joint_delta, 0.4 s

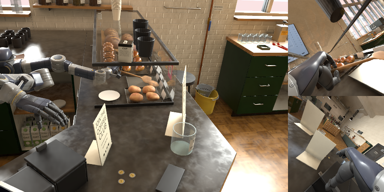R joints -6 109 61 100 -56 -99 -68, 457 -471 201, 36 -12 -93, 88 -29 38, 96, tips 15 -12 123, 21 106 124, 4 106 125, -13 107 122, -28 104 102. L joints 5 90 -99 32 11 -84 100, 779 290 77, 46 61 -65, -29 -59 -76, 1, tips 17 -34 107, 19 -55 108, 7 -45 63, -10 -43 56, -22 -42 50. Torso joints 491. Camera 645 -1258 750, 17 86 -49, 98 -17 5

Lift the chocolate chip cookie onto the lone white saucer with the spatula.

R500501500501500499499500 L432511590364571510488499t503484492i504517487m500500500r500500501l500500500
